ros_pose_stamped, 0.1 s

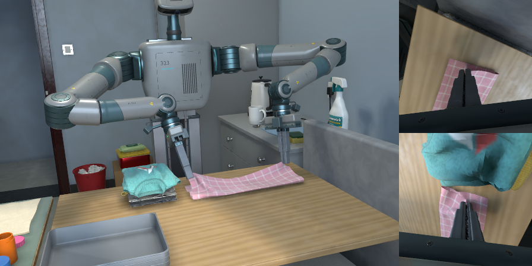R 494 -47 52, 40 21 -89, -92 3 -40, 2. L 467 319 53, 24 -4 -97, 81 55 18, 2. Base. Camera 1678 -249 478, -95 20 -23, 22 98 -5
right_pose: {position: {x: 0.4941, y: -0.0467, z: 0.0522}, orientation: {x: -0.693, y: 0.682, z: -0.068, w: 0.222}}
right_gripper: {position: 0.0018}
left_pose: {position: {x: 0.4672, y: 0.3189, z: 0.0532}, orientation: {x: 0.472, y: 0.873, z: 0.042, w: 0.116}}
left_gripper: {position: 0.0016}
base: {forward: 0.0000, left: 0.0000, turn_left: 0.000}

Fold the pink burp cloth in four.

right_pose: {position: {x: 0.4837, y: -0.0504, z: 0.0422}, orientation: {x: -0.693, y: 0.682, z: -0.070, w: 0.223}}
right_gripper: {position: 0.0000}
left_pose: {position: {x: 0.4567, y: 0.3214, z: 0.0430}, orientation: {x: 0.472, y: 0.873, z: 0.042, w: 0.116}}
left_gripper: {position: 0.0039}
